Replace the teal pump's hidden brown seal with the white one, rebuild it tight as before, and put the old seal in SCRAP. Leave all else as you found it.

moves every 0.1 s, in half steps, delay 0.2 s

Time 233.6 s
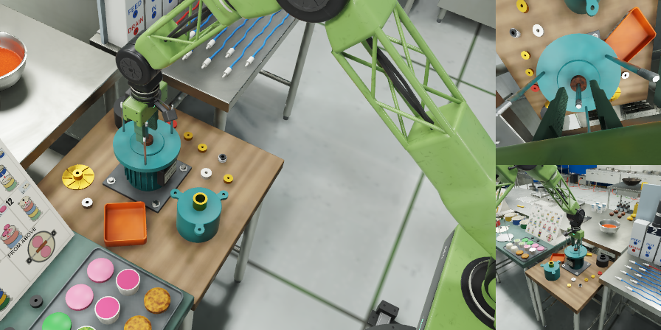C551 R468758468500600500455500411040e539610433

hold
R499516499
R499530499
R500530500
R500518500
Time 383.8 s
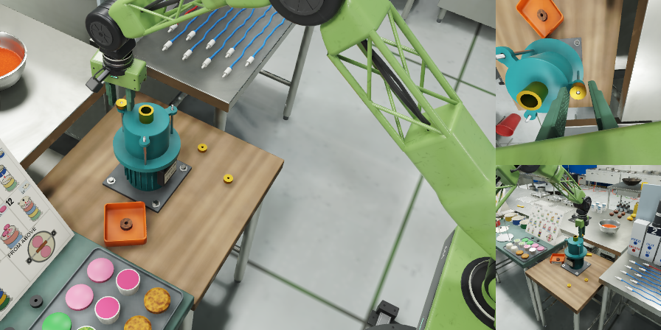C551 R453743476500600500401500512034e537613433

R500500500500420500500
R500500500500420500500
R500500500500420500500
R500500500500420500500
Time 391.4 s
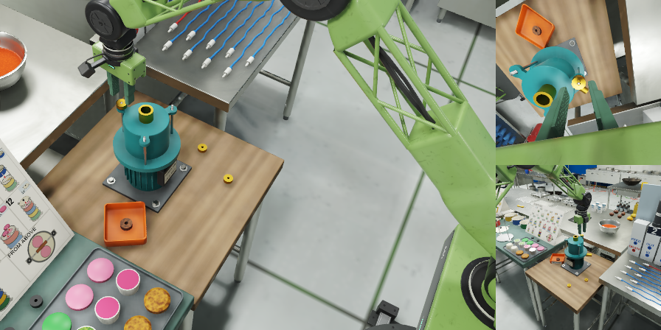C551 R455732477500600500413500550037e542607432

R582472532499464499500
R589494534499464499500
R586518533500464500500
R583536533500464500500
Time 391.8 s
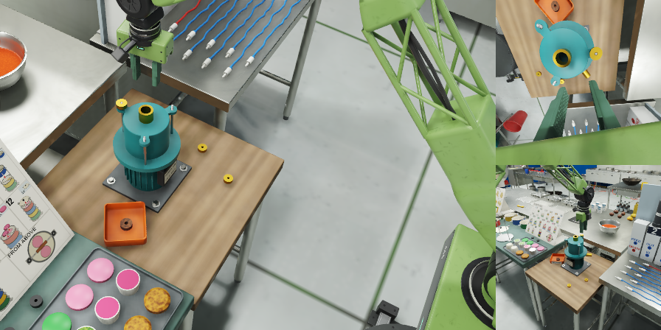C551 R472726483500600500403500524037e554597434

R575552530500464500500
R567566524499464499500
R557576522500466497500
R548582518501466499500
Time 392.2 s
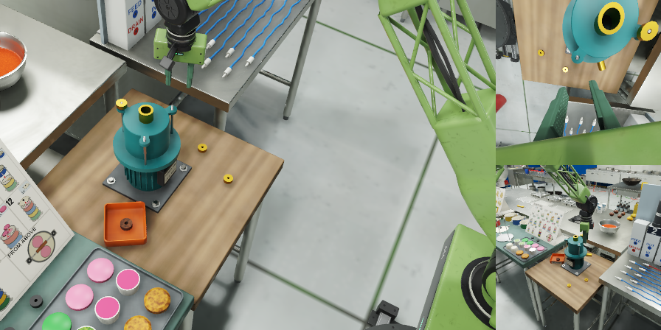C551 R488737489500600500400500496037e559596441

R540588515500464500500
R533592513500464500500
R526594511500464500500
R522594507500464500500
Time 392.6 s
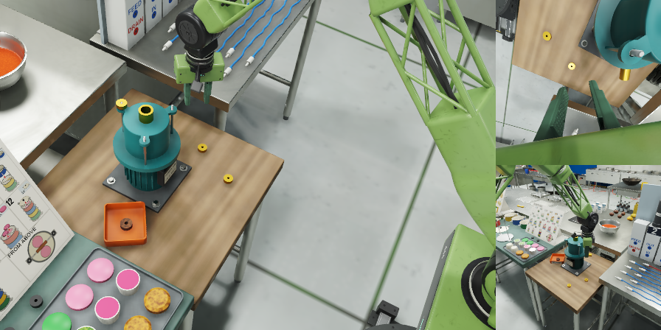C551 R498756493500600500405500469037e556603449

R517596507500466500500
R512596505500466500500
R508590503500464500500
R504580502500464500500
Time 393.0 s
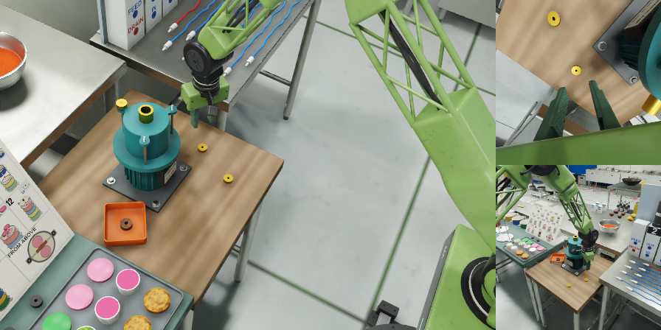C551 R502777495500600500417500445037e550616457

R501564501500464500500
R500546500501464501500
R501528499501476501500
R500514500
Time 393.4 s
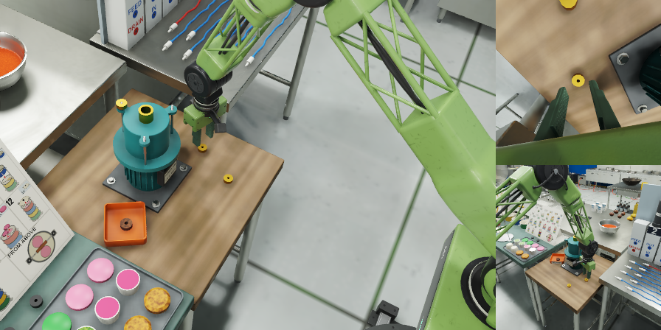C551 R502792495500600500435500424037e545626462

R500506500500498500500
hold
hold
R500518500
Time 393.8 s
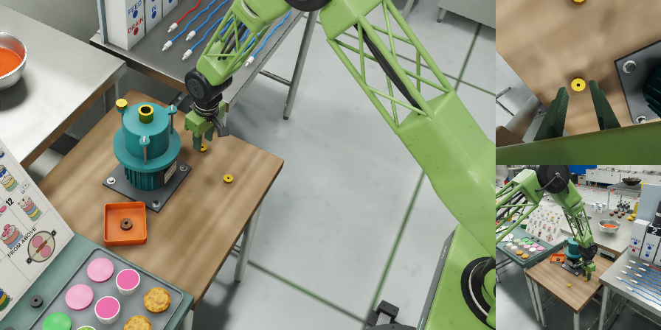C551 R502794495500600500439500421037e544628462

R500534500
R500532500
R500518500
hold
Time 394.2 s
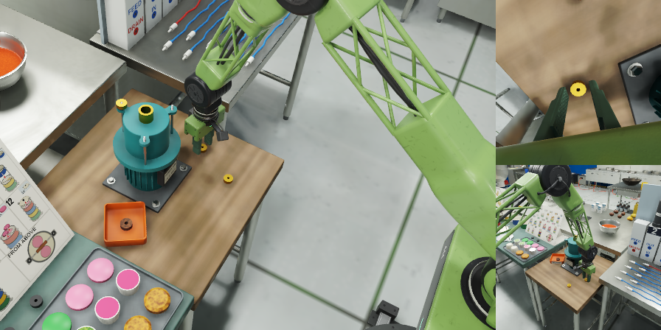C551 R502799495500600500439500421037e542632464

hold
R500500500500500500463
hold
hold
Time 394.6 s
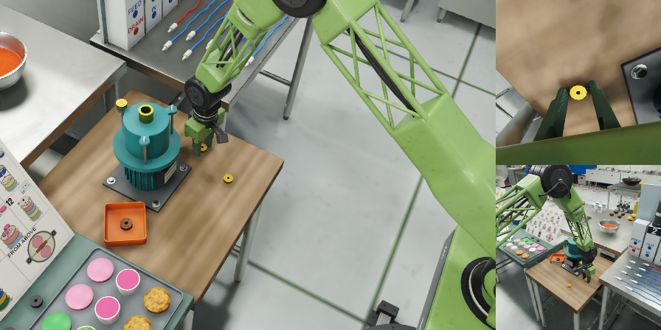C551 R502800495500600500439500421037e542632464

hold
hold
hold
hold
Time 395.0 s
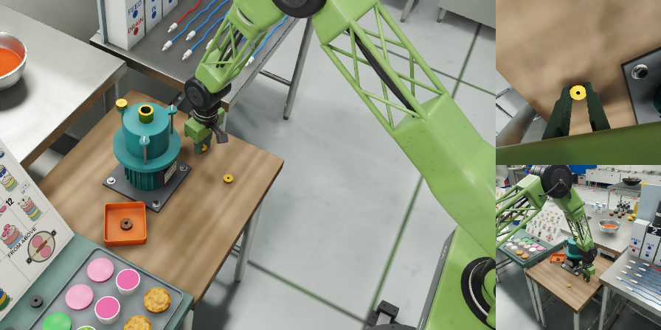C551 R502800495500600500439500421023e542633464

hold
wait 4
R500490500500488500500
R500476500500476500500
R500462500500468500500
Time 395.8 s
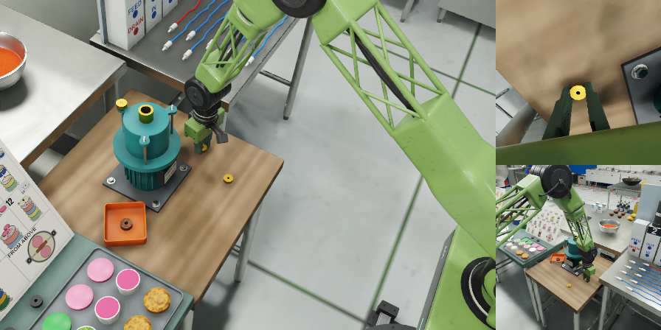C551 R502800495500600500442500419023e542632464

R500454500500466500500
R499448499500464500500
R499444499499464499500
R497442497500464500500
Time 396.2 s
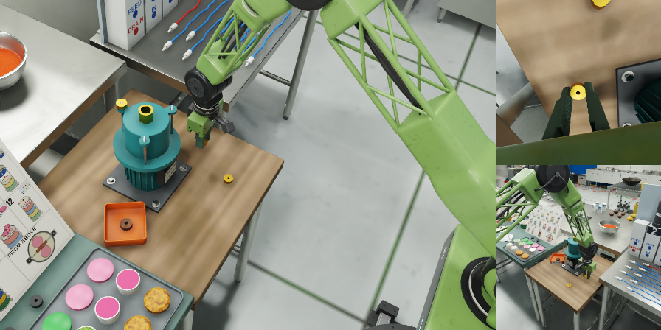C551 R502790495500600500464500407023e545625461

R497442497500464500500
R495440497500464500500
R496442496500464500500
R495442494500464500500
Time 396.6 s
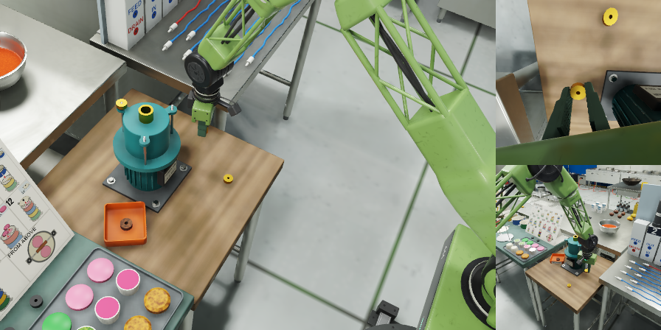C551 R501777494500600500491500400023e550615457

R492444494499464499500
R489444494500464500500
R491442492500464500500
R491442490500466500500
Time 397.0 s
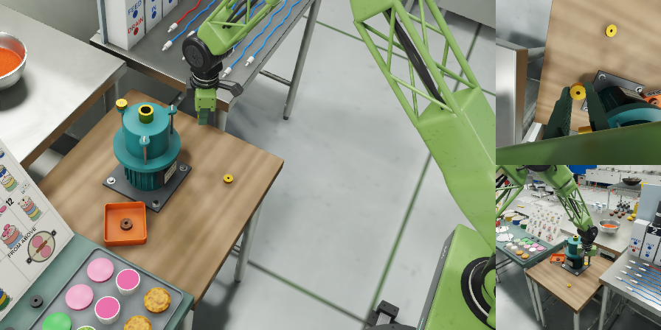C551 R500764493500600500519500402023e554607452

R487446488500466500500
R484446488500464500500
R481446485500464500500
R478450482500464500500
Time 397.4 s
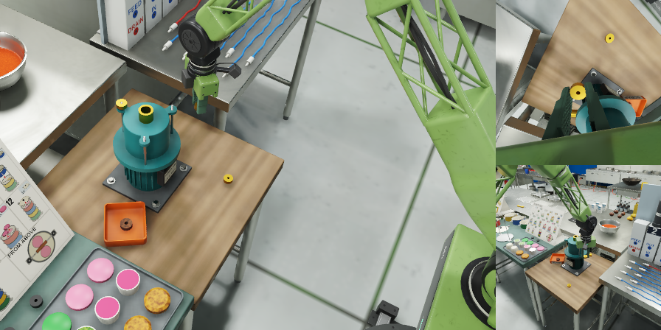C551 R497752490500600500545500411023e557600446

R476452479500464500500
R473456476500464500500
R469460474500464500500
R466468471500464500500
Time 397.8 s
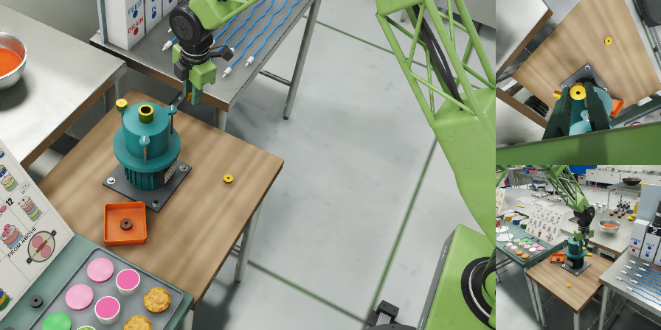C551 R492741486500600500568500427023e559595440

R468478473499464499500
R472488477499464501500
R477496480499466501500
R484502485500466500500
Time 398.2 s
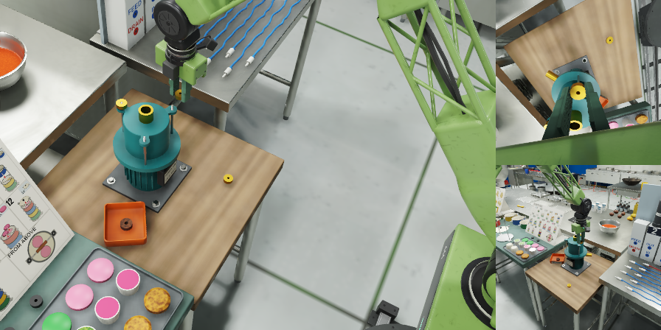C551 R485736480500600500586500448023e557594435

R486508491500466500500
R493510495500474500500
R499510499500484500500
R500508500500492500500
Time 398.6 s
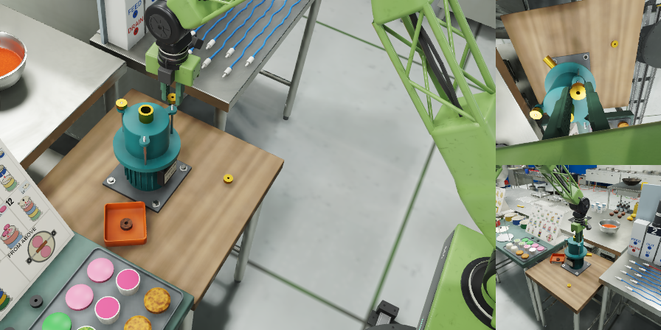C551 R482737477500600500595500470023e555595434

hold
hold
R501500499
R501504499
R500508500
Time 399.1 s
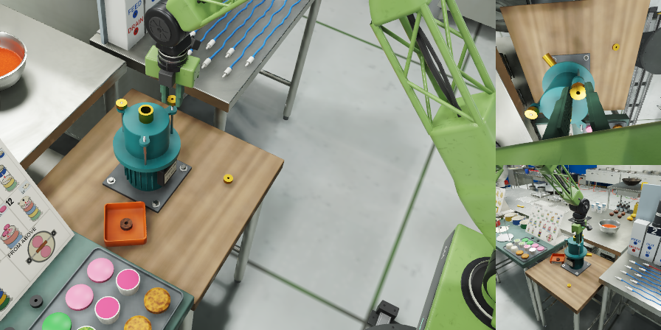C551 R482738477500600500596500474023e555596434

R500514500
R500516500
R500514500
R500510500
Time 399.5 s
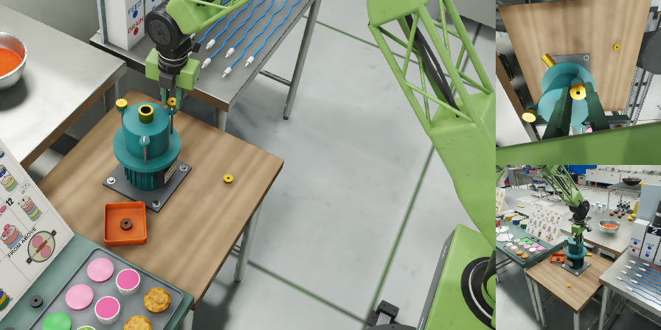C551 R482741477500600500596500473023e554597435

R500506500
hold
hold
R501504501500514500500
R501504501500532500500
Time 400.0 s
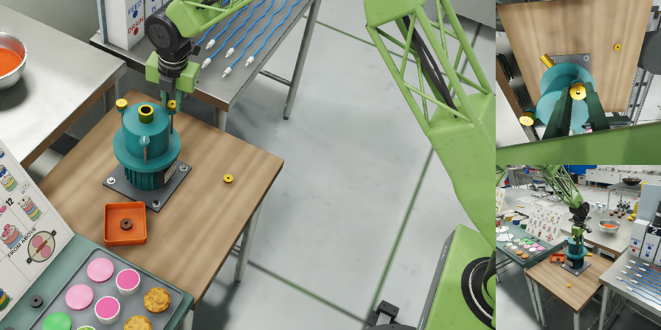C551 R482742477500600500596500473023e553598435

R501504501500556500500
R501504501500574500500
R501504501500580500500
R501504501500582500500
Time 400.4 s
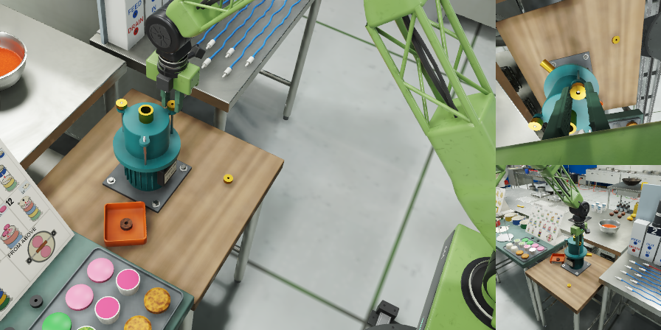C551 R482742477500600500584500445023e553598435

R501502501500582500500
R501502501500582500500
R501502501501584499500
R501502501501584499500
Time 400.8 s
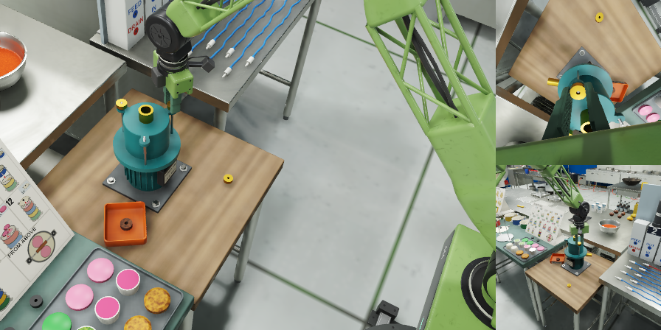C551 R482742477500600500537500407023e553598435

R501502501500582500500
R501502501500582500500
R503502500500582500500
R503502500500582500500
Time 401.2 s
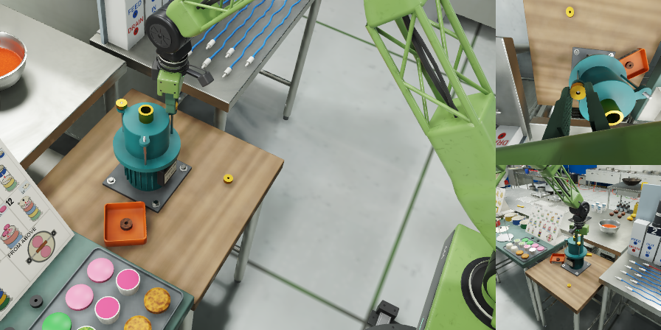C551 R482742477500600500475500403023e553598435

R503502500499582499500
R501502499499582499500
R501502499501582499500
R501502499500582500500
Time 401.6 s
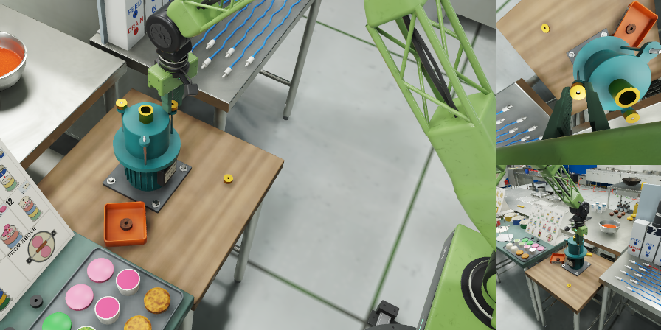C551 R482742478500600500423500436023e553598435

R501502499499582499500
R501502499499582499500
R500502500500582500500
R500502500499582499500
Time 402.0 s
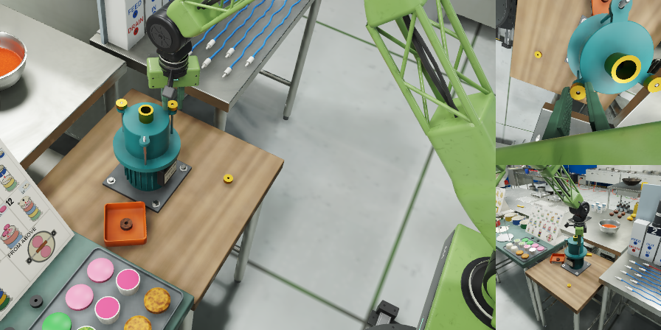C551 R482742478500600500400500493023e553598435

R500502500499582499500
R500502500500582500500
R500502500500582500500
R500502500500582500500
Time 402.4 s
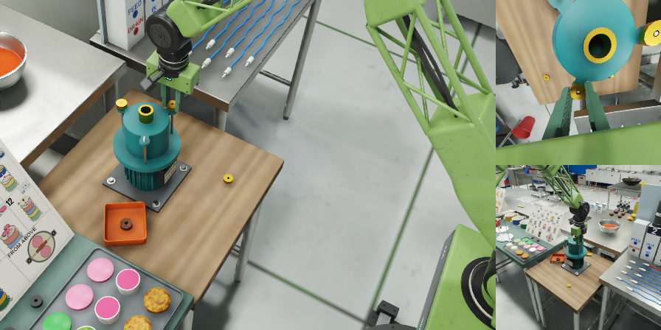C551 R482742478500600500415500553023e553598435

R499502499500580500500
R499502499499580499500
R500502500500582500500
R500502500500582500500
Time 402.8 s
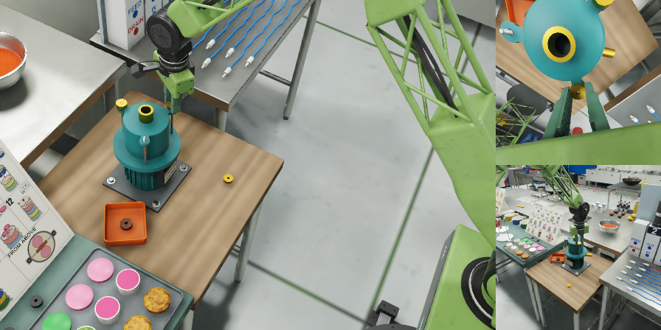C551 R482742478500600500462500592023e553598435

R500502500499566499500
R499502501500532500500
R499502501500508500500
hold
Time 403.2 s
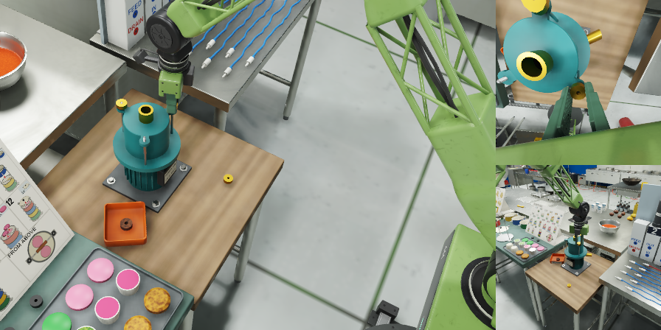C551 R482742477500600500514500599023e553598435

hold
R499502501500500500511
hold
hold
